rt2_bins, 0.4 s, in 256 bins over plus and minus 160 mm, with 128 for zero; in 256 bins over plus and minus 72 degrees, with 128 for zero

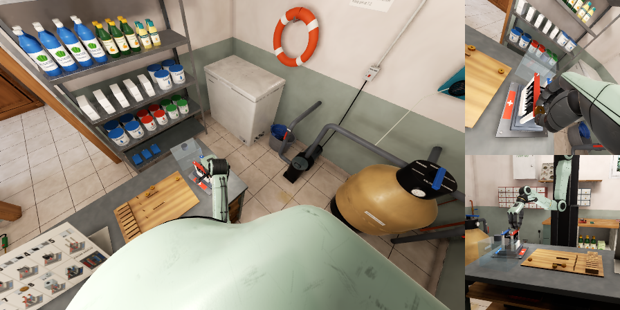R 486 -240 162, 0 0 -100, 96 -26 0, 14, tips 18 39 148, 30 73 150, 8 72 149, -13 50 71. Base. Camera 83 -49 940, 43 -39 -82, -67 -74 0

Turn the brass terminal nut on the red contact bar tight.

0 128 128 128 128 128 78 255 128 125 129 129 130 128 128 130 129 128 129 126 128 128 128
